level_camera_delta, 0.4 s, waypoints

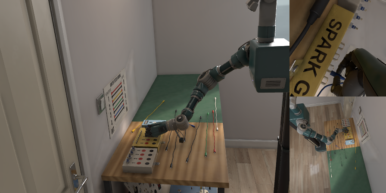R -48 784 1524, -65 30 70, -72 3 -69, 0, tips 18 35 106, 19 55 108, 6 45 63, -10 42 57, -22 41 51. Base. Camera 851, -3 34 94, 100 8 0

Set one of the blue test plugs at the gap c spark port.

R501509500497500497501t503514492i503486490m500500500r500501499l501500500 B500500500
